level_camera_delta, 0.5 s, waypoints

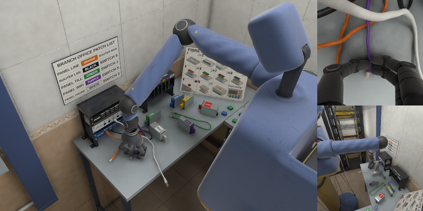R -131 1204 928, -1 100 0, 97 1 -23, 1, tips 0 -12 157, 15 10 158, -15 13 158. Base. Camera 1205, 0 67 74, 100 -1 0

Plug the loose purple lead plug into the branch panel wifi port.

R499475501499503499499t500513493i500491496m500489496 B500500500
